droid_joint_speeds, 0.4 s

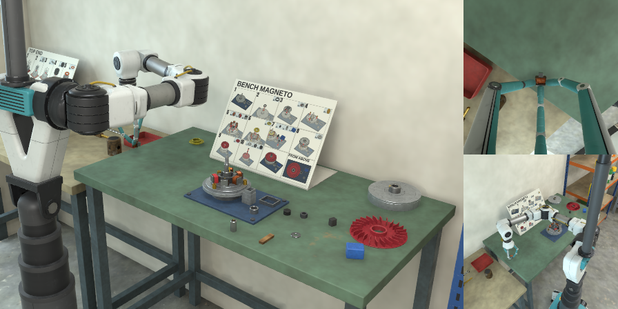R joints 90 11 -85 81 -95 93 69, 523 97 53, 1 -1 -100, -100 -1 -1, 14, tips 0 -19 198, 17 10 199, -2 1 198. Torso joints 314. Base. Camera -921 -1222 791, 79 49 -38, 53 -85 1

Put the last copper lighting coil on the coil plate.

[0.09, 0.61, 0.10, 0.57, 0.15, 0.18, 0.34, 1.00, 0.000, 0.008, -0.003, -0.011, -0.004, -0.005, 0.007, -0.004, -0.003, 0.000, 0.000, 0.000, 0.000]
